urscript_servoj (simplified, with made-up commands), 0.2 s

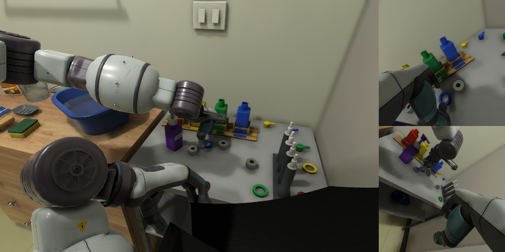R joints 16 -5 -52 138 -68 -115 19, 377 -19 911, 0 -39 -92, 95 -29 12, 50, tips 22 23 154, 30 93 155, 6 93 154. L joints 96 38 -98 105 31 -70 88, 738 77 824, 3 0 -100, -100 -9 -3, 28, tips 24 -25 133, 25 -92 135, 8 -54 93. Torso joints 477. Base. Camera 163 -145 1306, 74 37 -57, 44 -90 -2
right: servoj([0.2871, -0.0823, -0.9087, 2.4155, -1.1781, -2.0084, 0.3275])
right: rq_move(149)
right: set_thumb([0.022, 0.023, 0.154])
right: set_index([0.030, 0.093, 0.155])
right: set_middle([0.006, 0.093, 0.154])
left: servoj([1.6722, 0.6653, -1.7061, 1.8399, 0.5433, -1.2212, 1.5313])
left: rq_move(195)
left: set_thumb([0.024, -0.025, 0.133])
left: set_index([0.025, -0.092, 0.135])
left: set_middle([0.008, -0.054, 0.093])
set_torso([0.477])
set_base([0.000, 0.000, 0.0000])

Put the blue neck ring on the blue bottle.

right: rq_move(148)
right: set_index([0.030, 0.092, 0.155])
right: set_middle([0.006, 0.094, 0.154])
left: servoj([1.6540, 0.6610, -1.7077, 1.8259, 0.5254, -1.2096, 1.5356])
left: set_thumb([0.024, -0.024, 0.133])
left: set_index([0.024, -0.092, 0.135])
left: set_middle([0.008, -0.054, 0.094])
set_base([0.000, 0.000, 0.0002])
